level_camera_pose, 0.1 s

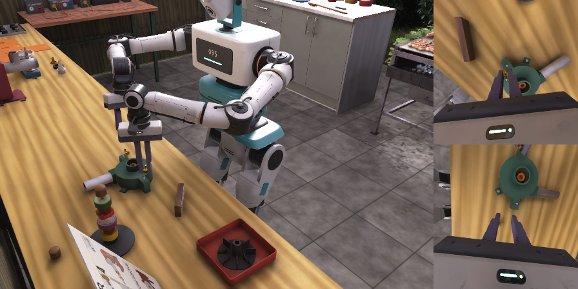R -328 699 1162, 0 98 -22, -82 -13 -56, 32. L -233 714 992, 0 100 0, -99 0 -12, 13. Base. Camera 792, 0 53 85, 100 0 0
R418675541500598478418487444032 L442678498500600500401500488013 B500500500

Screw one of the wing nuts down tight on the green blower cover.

R416679545499600492428494431032 L442678498500600500401500488000
